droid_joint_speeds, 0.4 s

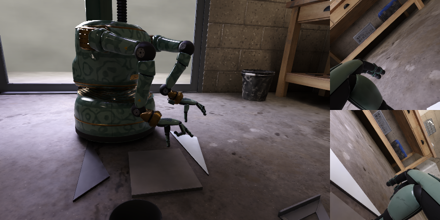R joints 86 -11 1 100 -15 77 -14, 406 -60 80, 44 12 -89, 73 53 43, 60, tips 13 -10 103, 13 89 104, 5 36 63. L joints 91 -5 19 114 45 87 10, 363 175 104, 33 15 -93, -69 -64 -34, 81, tips 13 10 103, 18 -89 104, 4 -90 105. Torso joints 9. Camera 739 -711 419, -51 81 -29, 84 54 4

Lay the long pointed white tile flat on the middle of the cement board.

[0.23, -0.01, 0.53, -0.37, 0.11, -1.35, -0.30, 0.25, 0.000, 0.000, 0.000, 0.000, 0.000, 0.000, 0.000, 0.000, 0.000, -0.32, 0.05, -0.71, 0.37, -0.24, 0.69, 0.99, 0.00, 0.000, 0.000, 0.000, 0.000, 0.000, 0.000, 0.000, 0.000, 0.000, -0.002]
